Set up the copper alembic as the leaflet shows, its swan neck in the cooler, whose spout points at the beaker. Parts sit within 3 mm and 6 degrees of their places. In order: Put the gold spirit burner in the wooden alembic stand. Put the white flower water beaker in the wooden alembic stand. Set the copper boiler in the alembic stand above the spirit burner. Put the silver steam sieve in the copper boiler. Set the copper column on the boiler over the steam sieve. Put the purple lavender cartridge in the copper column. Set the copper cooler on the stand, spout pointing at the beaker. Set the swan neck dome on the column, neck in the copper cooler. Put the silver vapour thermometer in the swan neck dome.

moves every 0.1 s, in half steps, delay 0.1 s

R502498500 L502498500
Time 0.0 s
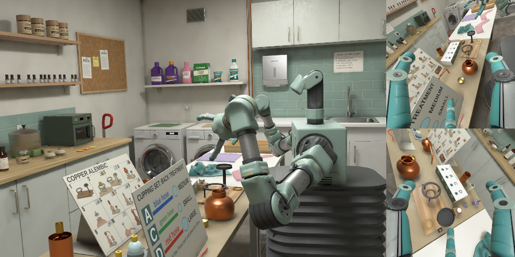C507 R547567717428558463456504590142t500418647i571541647m429541647e615595759 L522548569475540588594487532142t500582647i571459647m429459647e552589494

R502494500 L502494500
R502486500e500488500 L502486500e498488500
R502474500e500476500 L504474499e500476500
R504460499e500462498 L504460499e500462500
R504448499e498450500 L504448499e498452500
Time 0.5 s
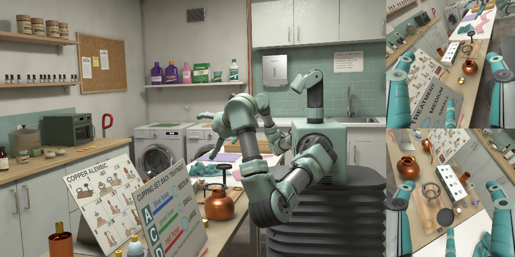C507 R546565717428558463457504590142t500418647i571541647m429541647e615591759 L522546569475540588594486532142t500582647i571459647m429459647e552585494

R504438499e496442502 L502440500e496444501
R502438500e498440502 L502440500e496442501
R502442500e498444500 L502442498e498446500
R502448498e500448500 L502446498e500448502
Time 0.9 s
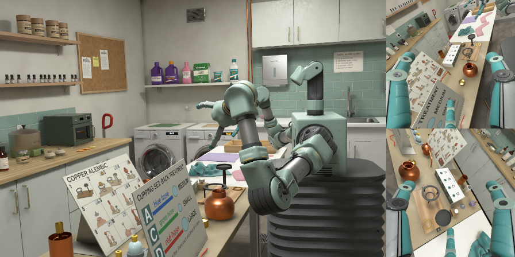C507 R547555717428558463457504590142t500418647i571541647m429541647e615581759 L522536569475540588594486532142t500582647i571459647m429459647e551575494

R502448498e500450500 L502446498e498450502
R502446498e500448500 L502446500e498450502
R502444500e498448500 L504444499e498448502
R504444499e498448500 L504444499e500448500
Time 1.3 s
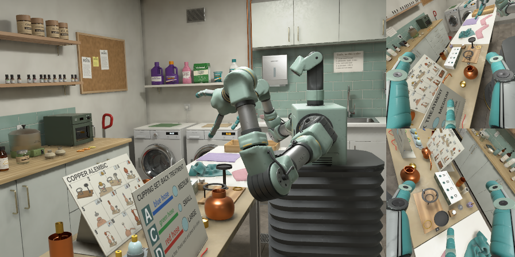C507 R546546717428558463456504590142t500418647i571541647m429541647e615572759 L522526568475540588594486532142t500582647i571459647m429459647e551566494

R504448499e498452498 L504448499e500450500
R504446499e500448500 L502446500e500448500
R502446500e500448500 L502446500e500448500
R502448500e500450500 L502448500e500450502
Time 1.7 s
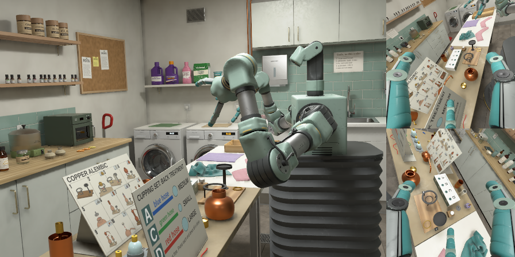C507 R547536717428558463456504590142t500418647i571541647m429541647e615563759 L522517569475540588594486532142t500582647i571459647m429459647e551556494

R502446500e498450500 L504446499e498450502
R502448500e498452498 L504448499e498452502
R502446500e498450500 L502446500e500450500
R502452500e500454498 L502452500e500454500
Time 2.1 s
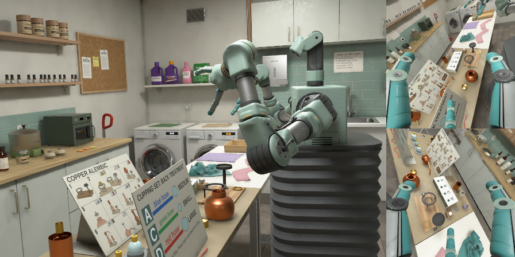C507 R546527717428558463457504590142t500418647i571541647m429541647e615554759 L522508569475540588594486532142t500582647i571459647m429459647e551547494

R504460499e499462496 L502460500e504462499
R504472499e501476496 L504472499e504474501
hold
hold
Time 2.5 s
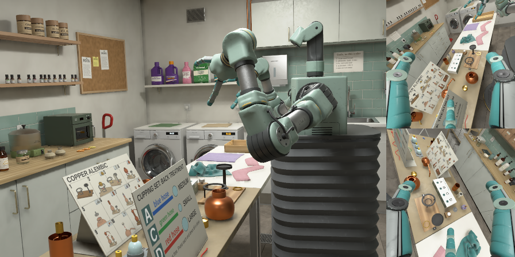C507 R547521717428558463456504590142t500418647i571541647m429541647e616548759 L522502569475540588594487532142t500582647i571459647m429459647e552542494

hold
hold
hold
hold
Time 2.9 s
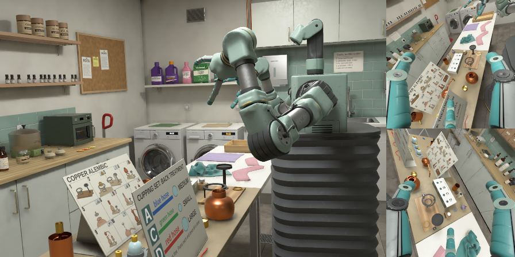C507 R546521717428558463456504590142t500418647i571541647m429541647e616549759 L522502569475540588594486532142t500582647i571459647m429459647e552542494

hold
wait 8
R502494500t500506500i495497500m505497500
Rt500512500i490494500m510494500
Rt500511500i490494500m510494500
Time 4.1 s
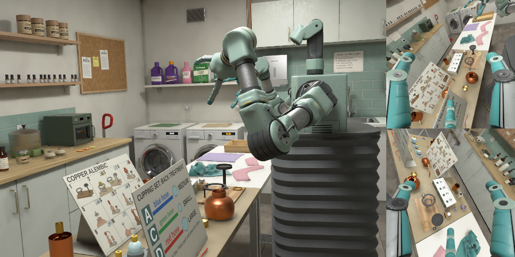C507 R546521717428558463457504590139t500422647i567539647m433539647e615548759 L522502569475540588594486532142t500582647i571459647m429459647e552542494

R504496498t500509499i491495499m509495499
Rt500506500i491495500m509495500
Rt500505500i490495500m510495500
Rt500506500i490494500m510494500
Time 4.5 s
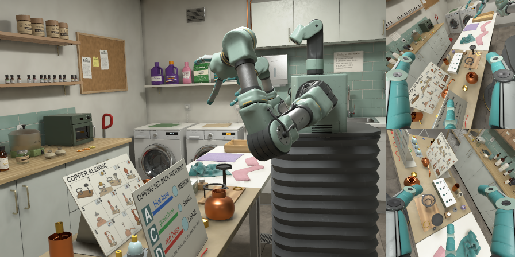C507 R547520717428558463457504590112t500434647i555532647m445532647e615548759 L522502569475540588594486532142t500582647i571459647m429459647e552542494

Rt500507500i490494500m510494500
Rt500508500i490494500m510494500
R504496499t500508500i490494498m510494498
Rt500508500i490494494m510494494
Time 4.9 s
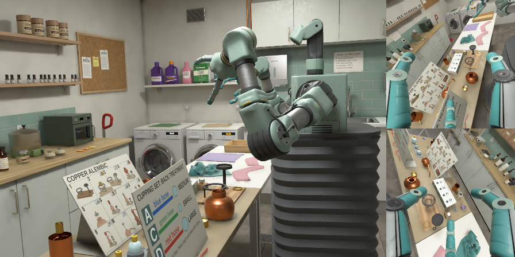C507 R547520717428558463457504590087t500443647i542524647m458524647e615548759 L522502569475540588594486532142t500582647i571459647m429459647e552542494

Rt500508500i490494490m510494490
R504496499t500508500i489494488m511494488
Rt500512494i490494492m510494492
Rt500512490i491495496m509495496
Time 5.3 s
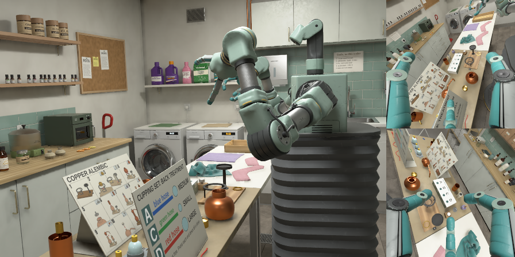C507 R547520717428558463457504590058t500454646i528516635m472516635e615548759 L522502569475540588594486532142t500582647i571459647m429459647e552542494

Rt500512488i492495499m508495499
Rt500511491i490494499m510494499 B500500502
Rt500509496i495497500m505497500 B501501510
Rt500507499i495497500m505497500 B503503523
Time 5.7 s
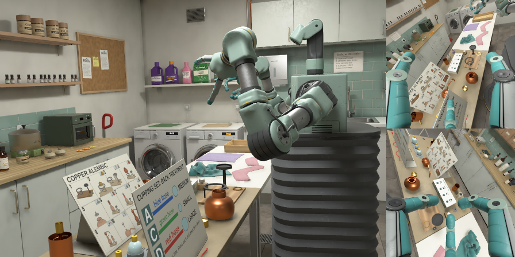C507 R546520717428558462456504590031t500470633i517510633m483510633e614548759 L522502568475540588594486533142t500582647i571459647m429459647e553542493

Rt500505500 B505505538
Rt500504500 B507507552
Rt500507500 B509509563
B510510571
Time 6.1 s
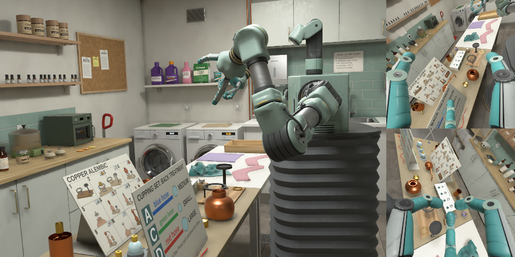C507 R533520705433558454446504584021t500477633i514508633m486508633e592548754 L526501555465541584589487543142t500582647i571459647m429459647e567542482

Rt500506500 B510510576
Rt500501498i497498498m503498498 B510511578
Rt500501500i500500499m500500499 B510511577
Rt500501500i501500500m499500500 B509510572
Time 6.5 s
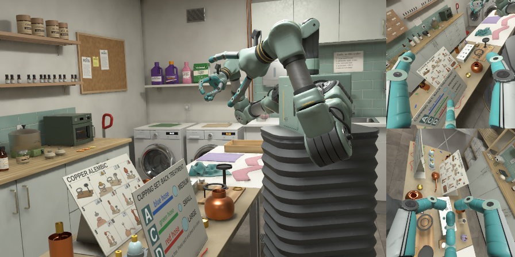C507 R511520679444558441429504570015t500483632i513507632m487507632e558548739 L536502531448540575578486561142t500582647i571459647m429459647e593542469

Ri501501501m499501501 B508508563
B507507552
B505505539
B503503524
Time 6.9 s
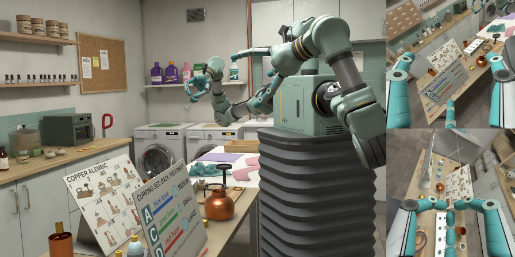C507 R499520656455558432418504557016t500484633i514508633m486508633e537547725 L549502514436540565566486574142t500582647i571459647m429459647e613542464

hold
hold
hold
hold
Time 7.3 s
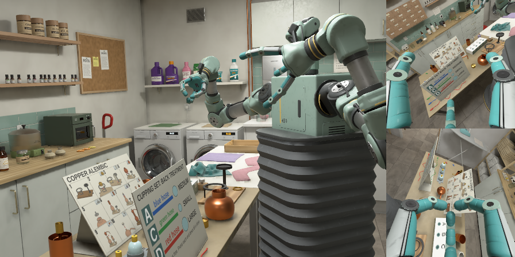C507 R497520652457558431417504555016t500484633i514508633m486508633e535547724 L551501512434540563564486576142t500582647i571459647m429459647e615542463

hold
hold
hold
hold
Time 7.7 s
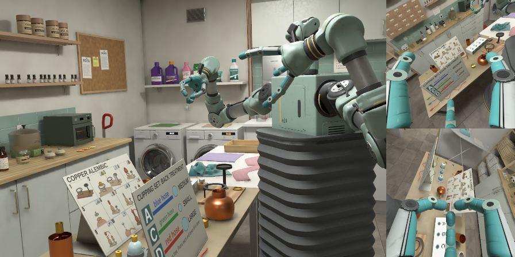C507 R497520652457558431417504555016t500484633i514508633m486508633e535548724 L551502512434540563564486576142t500582647i571459647m429459647e615542463

hold
hold
hold
R503498497500498500500
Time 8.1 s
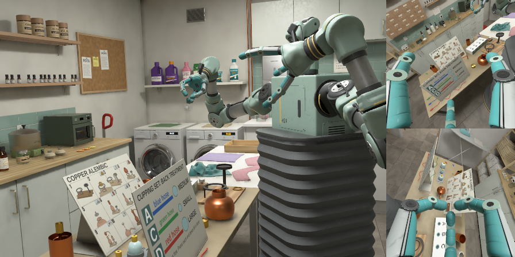C507 R497520652457558431417504555016t500484633i514508633m486508633e535548724 L551501512434540563564486576142t500582647i571459647m429459647e615542463

R506500492500496500500
R508500486501492498500
R513502480501488498500e494494498
R517502475499484497500e499492502
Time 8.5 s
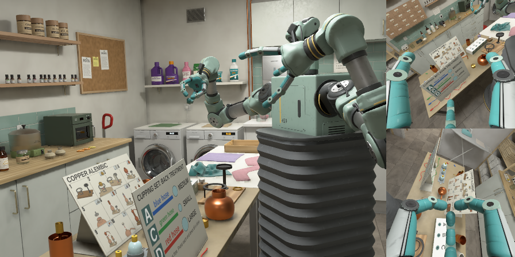C507 R498520650460558429415504552016t500484633i514508633m486508633e534547723 L551502512434540563564486576142t500582647i571459647m429459647e615542463

R520504469500480496500e496492500
R523506466498478495500e494492498
R527504462499474493500e489492495
R532506457497472492500e493490497
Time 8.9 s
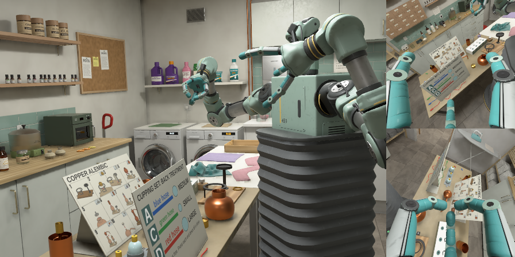C507 R502522644471559425409507540016t500484633i514508633m486508633e533546723 L551502512434540563564486576142t500582647i571459647m429459647e615542463

R538504453496470489500e489488495
R543504451494468489500e491488496
R547502451491466485500e491488496
R550500450488464482500e491486496
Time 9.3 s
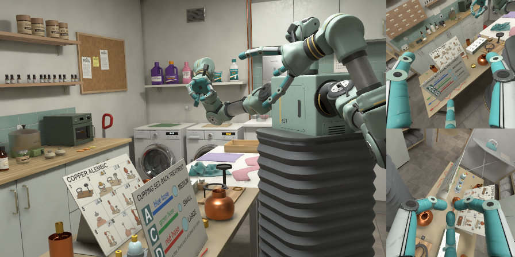C507 R509523635490558419404514522016t500484633i514508633m486508633e532543723 L551502512434540563564486576142t500582647i571459647m429459647e615542463

R553498449488464477500e490486498
R556494450485466474500e489486495
R557490453484468471500e489486495
R556484456482470466500e489486495
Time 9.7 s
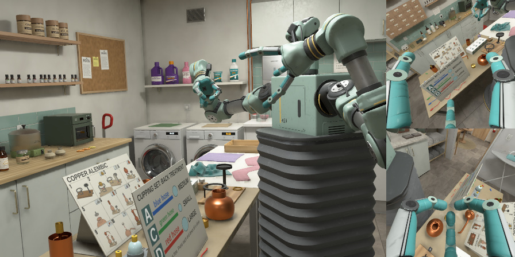C507 R519522626516551416405530500016t500484633i514508633m486508633e530540722 L551501512434540563564486576142t500582647i571459647m429459647e615542463

R553480458480472461500e492484499
R548474460478476456500e491484496
R541468461477482453500e493484497
R531464463476486448500e493484497
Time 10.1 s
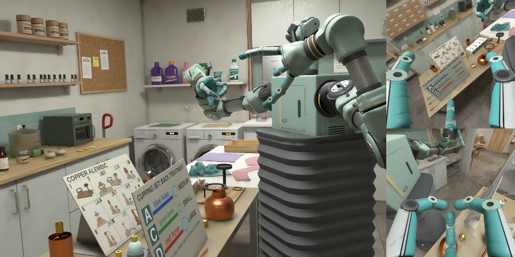C507 R528518619540534415416552482016t500484633i514508633m486508633e529537722 L551502512434540563564486576142t500582647i571459647m429459647e615542463

R518462464478492445500e493484497
R502462466479500439500e497484501
R484464467482506436500e498484504
R466470468484514432500e498484499
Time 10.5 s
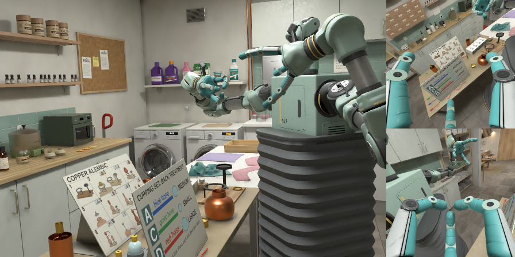C507 R529511612549507413440575472016t500484633i514508633m486508633e528534722 L551502512434540563564486576142t500582647i571459647m429459647e615542463

R449480467486520431500e499484502
R434492467491526429500e499486502
R418502469496532429500e499486502
R406512470500536430500e496490498
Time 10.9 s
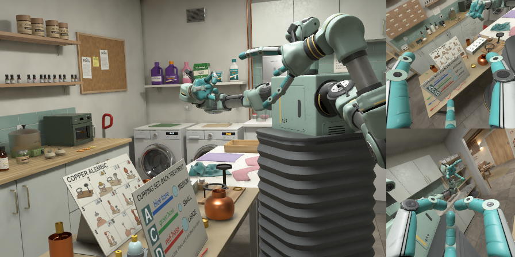C507 R518508606534484407472592474016t500484633i514508633m486508633e528531723 L551502512434540563564486576142t500582647i571459647m429459647e615542463

R398520469501540433500e493486497
R397526467505542437500e485488489
R401528462510542441500e478486484
R412528458514540447500e470486474
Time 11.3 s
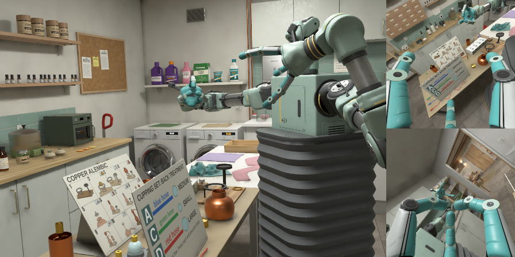C507 R499512600504479402504598479016t500484633i514508633m486508633e526529721 L551502512434540563564486576142t500582647i571459647m429459647e615542463

R424528454519536451500e464482467
R439530450523532457500
R453530452527530462500e459474458
R470532452532526466500e457468453
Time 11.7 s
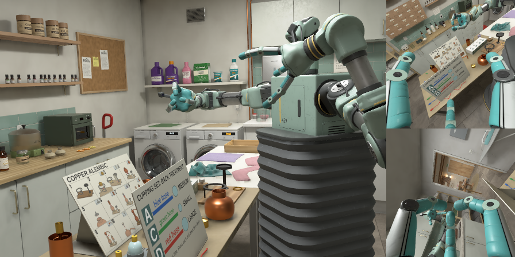C507 R486519591480494402528595489016t500484633i514508633m486508633e520525715 L551502512434540563564486576142t500582647i571459647m429459647e615542463

R486538457538520468500e460466457
R501544463542516472500e463462456 Le500500500
R510548472546512474500e466458457
R519552480549510477500e468456453
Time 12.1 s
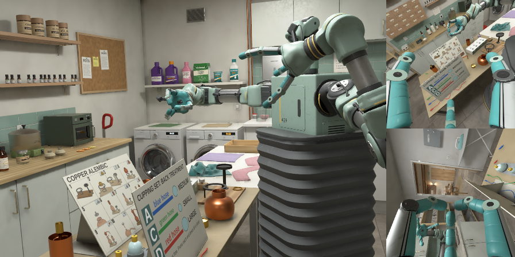C507 R484527584471522407544590507016t500484633i514508633m486508633e514519708 L551502512434540563564486576142t500582647i571459647m429459647e615542463

R526554490550508480500e471456455
R533550499551506483500e475452457
R535548509552502485500e479452458
R539544517553500488500e481452459
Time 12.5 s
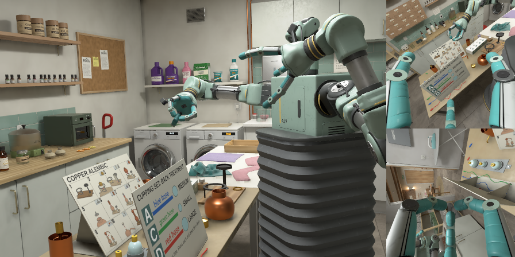C507 R488538583471552419554578531016t500484633i514508633m486508633e510511701 L551502512434540563564486576142t500582647i571459647m429459647e615542463

R542542524553498492500e483454458
R543536532553498494500e486454461
R541530537550496495500e490454463
R539526541547494496500e493458466
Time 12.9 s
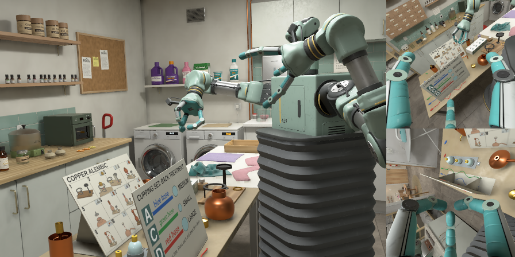C507 R495545589475575439556563554016t500484633i514508633m486508633e508504695 L551502512434540563564486576142t500582647i571459647m429459647e615542463

R536518542546494498500e493458466
R533514545544494499500e495462467
R529508545541494500500e497462471
R525506543538492499500e499466471
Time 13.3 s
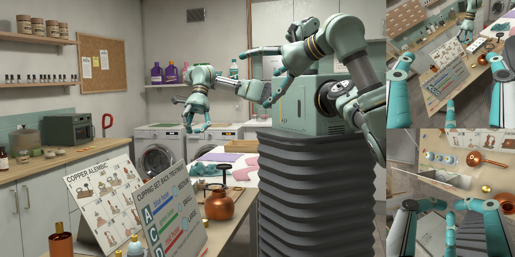C507 R501549597477589460554546570016t500484633i514508633m486508633e507496690 L551502512434540563564486576142t500582647i571459647m429459647e616542463

R524502541535492500500e500470476
R521498537530494500500e499474478
R518496534527494503500e500476480
R513496530523494501500e501478483
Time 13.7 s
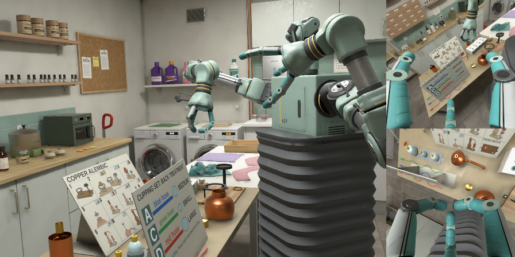C507 R504550604478595477551532580016t500484633i514508633m486508633e508491687 L551502512434540563564486576142t500582647i571459647m429459647e615542463

R510496526519494502500e501484487
R510496522515496500500e500488489
R508496517511498500500e499492491
R506496511508498501500e498496490
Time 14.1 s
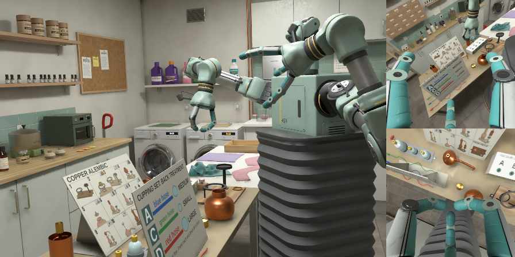C507 R506549607478596486548524584016t500484633i514508633m486508633e508488685 L551502512434540563564486576142t500582647i571459647m429459647e615542463

R503496508
hold
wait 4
R500498504
hold
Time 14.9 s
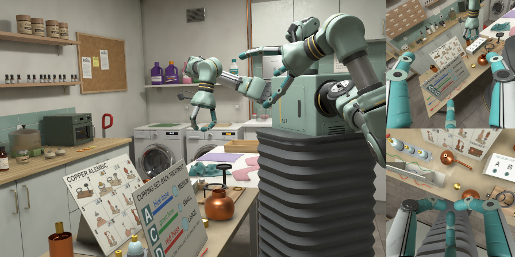C507 R506549608477597488548522585016t500484633i514508633m486508633e508488685 L551502512434540563564486576142t500582647i571459647m429459647e615542463

hold
hold
R503512503501500498500
R503528503
R501554503502500494500
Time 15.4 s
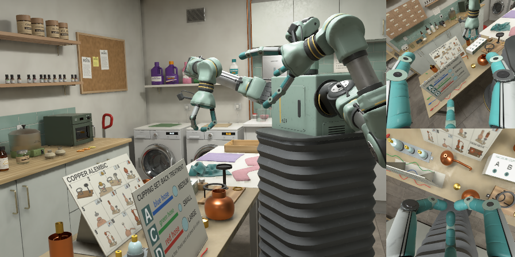C507 R506550608478597488548522585016t500484633i514508633m486508633e507489685 L551502512434540563564486576142t500582647i571459647m429459647e615542463

R502576501503500493500
R500602500504500491500
R501622503507500490500
R501636503507500488500
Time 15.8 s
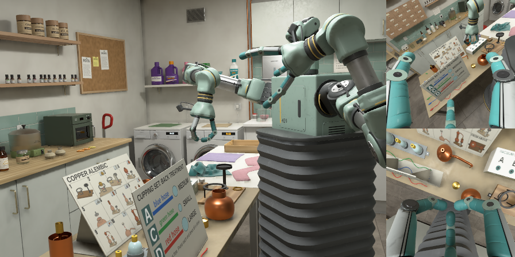C507 R506565608482598490549518586016t500484633i514508633m486508633e503500682 L551502512434540563564486576142t500582647i571459647m429459647e615542463

R501640503507500488500
R501640503506500487500
R501638503505500489500
R501638503505500489500
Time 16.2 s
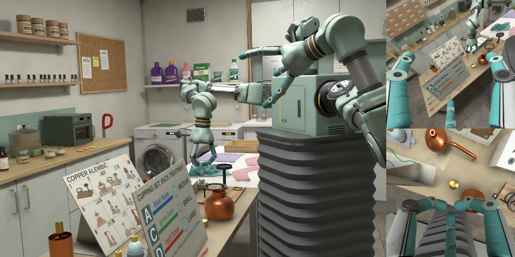C507 R506589608490599495550509586016t500484633i514508633m486508633e499518679 L551502512434540563564486576142t500582647i571459647m429459647e615542463

R501636503505500489500
R501622503505500489500
R501604503504502491500
R502576501503500493500
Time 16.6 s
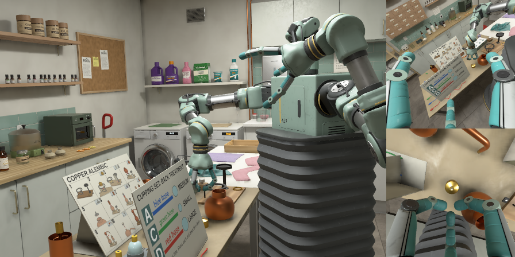C507 R506613608498600499550503586016t500484633i514508633m486508633e499534676 L551502512434540563564486576142t500582647i571459647m429459647e616542463

R501552503
R501526503
hold
hold
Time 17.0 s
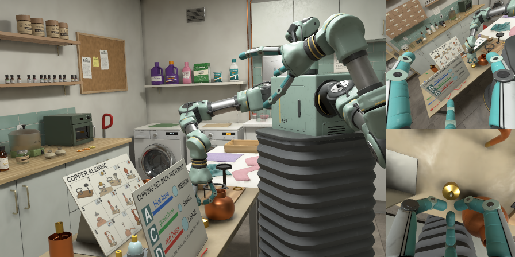C507 R506622609500600500550500586016t500484633i514508633m486508633e500539675 L551502512434540563564486576142t500582647i571459647m429459647e616542463

hold
R501504503
R501512503
R501524503
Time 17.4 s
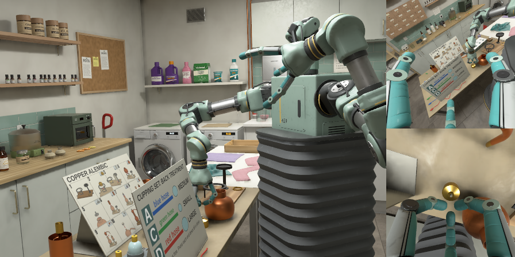C507 R506623609500600500550500586016t500484633i514508633m486508633e500540675 L551502512434540563564486576142t500582647i571459647m429459647e616542463

R503532503
R503540503
R503542503
R501540503
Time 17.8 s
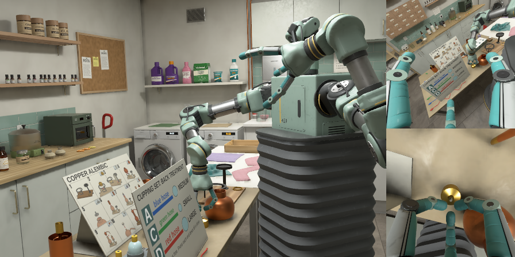C507 R506630609500600500550500586016t500484633i514508633m486508633e501544674 L551502512434540563564486576142t500582647i571459647m429459647e616542463

R501532503
R501520503
R501512503
hold
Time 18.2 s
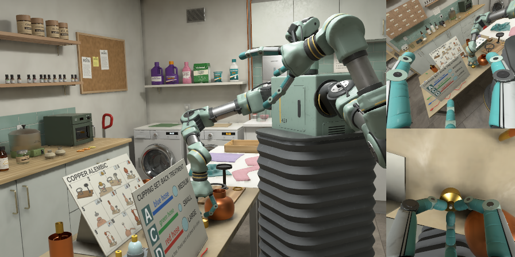C507 R506634609500600500550500586016t500484633i514508633m486508633e502548674 L551502512434540563564486576142t500582647i571459647m429459647e615542463

hold
hold
Rt500504500i496498500m504498500
Rt500505500i496497500m504497500
Rt500505500i496497500m504497500
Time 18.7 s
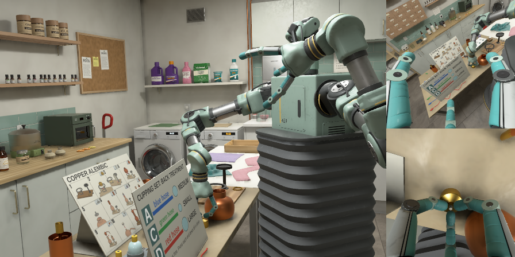C507 R506635609500600500550500586010t500487633i511507633m489507633e502548674 L551502512434540563564486576142t500582647i571459647m429459647e615542463

Rt500505500i495497500m505497500
Rt500505500i495498500m505498500
Rt500502500i498499500m502499500
Rt500506494i490494491m510494491
Rt500513488i481489481m519489481
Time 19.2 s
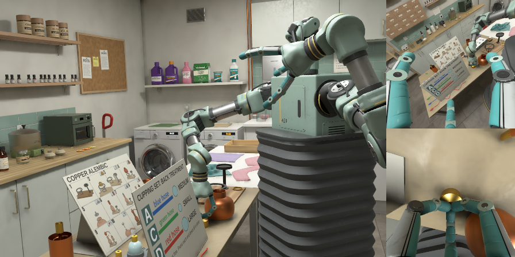C507 R506635609500600500550500586001t500492632i508504633m492504633e502548674 L551502512434540563564486576142t500582647i571459647m429459647e616542463

Rt500518483i476486472m524486472
Rt500518484i476486473m524486473
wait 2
R501492503
R500486504500502500500
R497468512
R491452520500506500500
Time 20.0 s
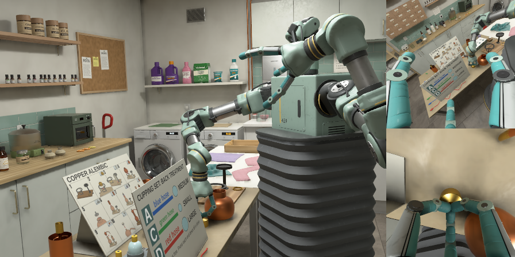C507 R506633609500600500551500586001t500492632i508504633m492504633e502546674 L551502512434540563564486576142t500582647i571459647m429459647e615542463

R478432541500510500500
R468420560500516500500
R455410585500522500500
R448408600500526500500
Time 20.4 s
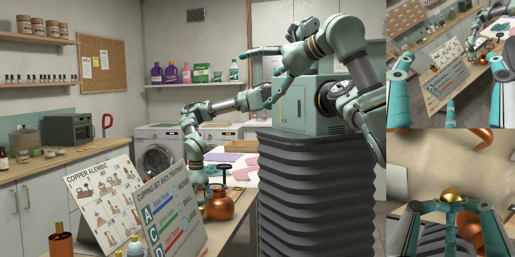C507 R501620618500600500558500582001t500492632i508504633m492504633e503537684 L551502512434540563564486576142t500582647i571459647m429459647e615542463

R450412611500528500500
R458422619500528500500
R476440627501528498500
R494458635501528498500
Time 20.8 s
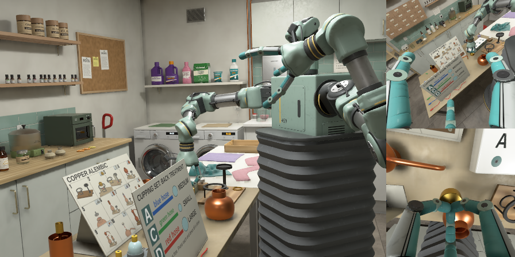C507 R492607638500600499571501570001t500492632i508504633m492504633e511527703 L551502512434540563564486576142t500582647i571459647m429459647e616542463

R515476643503530499500
R530490648502530501500
R546500642502530501500
R561508631500528500500
